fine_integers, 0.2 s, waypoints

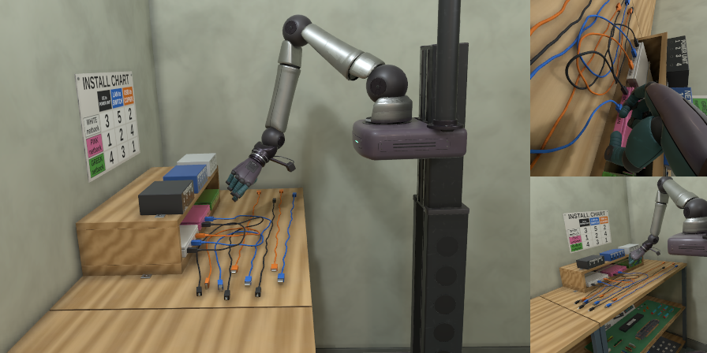R 522 -65 81, 56 -11 -82, 19 98 0, 12, tips 18 28 106, 17 66 108, 6 44 74, -10 40 66, -21 39 60. Base. Camera 341 1432 496, 5 -97 -22, -100 -4 -5
52222,-6478,8081,2435,25254,-720,1197,1776,2797,10590,1742,6612,10758,616,4376,7358,-967,4037,6556,-2136,3914,5981,0,0,0

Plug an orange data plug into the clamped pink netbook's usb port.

51315,-11706,8045,5072,24930,-1541,1238,1762,2783,10592,1725,6611,10742,615,4378,7455,-970,4055,6613,-2118,3917,6001,16,2,0
